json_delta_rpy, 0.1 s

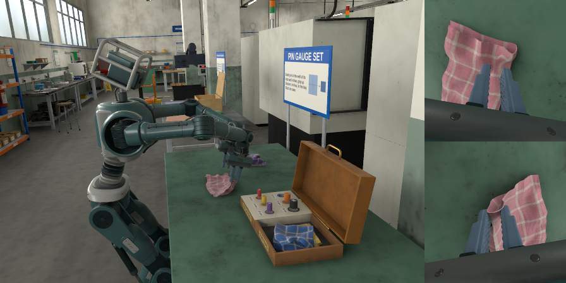R 494 -116 70, -25 1 -97, -97 -3 25, 16. L 495 97 68, -26 0 -97, 97 1 -26, 15. Base. Camera 225 -1511 634, 12 96 -26, 99 -14 -5

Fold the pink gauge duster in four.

{"right": {"position": {"x": -6.5, "y": 3.3, "z": 5.2}, "rotation": {"roll": 0.3, "pitch": -0.4, "yaw": 3.5}, "grip": 0.51}, "left": {"position": {"x": -3.7, "y": 3.5, "z": 5.2}, "rotation": {"roll": 0.0, "pitch": -0.8, "yaw": 0.0}}}
